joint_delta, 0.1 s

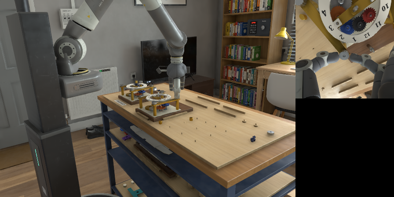R joints 37 32 10 114 -20 40 -72, 493 -231 108, 0 0 -100, 74 67 0, 24, tips 0 -25 158, 30 120 161, 0 22 160, -30 125 157. Torso joints 835. Base. Camera -375 -1000 461, 63 72 -30, 74 -67 -5

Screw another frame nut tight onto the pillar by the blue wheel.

R523501526503480496413501t500500500i500504496m500499500r500499500 B500500500
